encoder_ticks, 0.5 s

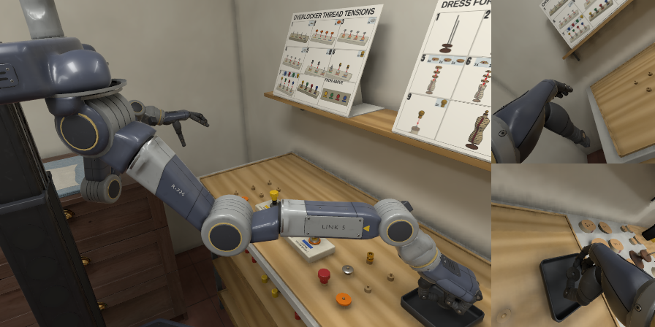R joints 34 49 -4 37 -3 -48 18, 622 -547 34, 7 4 -100, 71 -71 2, 14, tips 17 26 107, 18 66 109, 6 45 63, -10 43 56, -22 42 51. L joints 22 -7 30 127 52 -72 -43, 399 350 202, 50 0 -87, -87 0 -50, 96, tips 15 12 123, 21 -106 124, 4 -106 125, -13 -107 122, -28 -104 102. Torso joints 588. Base. Camera 93 -819 589, 36 84 -41, 90 -43 -8
2433,2608,1998,2472,2012,1499,2253,14,17,26,107,18,66,109,6,45,63,-10,43,56,-22,42,51,2299,1969,2386,3496,2635,1227,1557,96,15,12,123,21,-106,124,4,-106,125,-13,-107,122,-28,-104,102,588,0,0,2048

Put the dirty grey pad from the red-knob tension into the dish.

2430,2609,1998,2423,2006,1548,2260,0,17,33,103,19,57,105,6,45,63,-10,43,56,-22,42,51,2299,1969,2386,3496,2635,1227,1557,96,15,12,123,21,-106,124,4,-106,125,-13,-107,122,-28,-104,102,588,0,0,2048
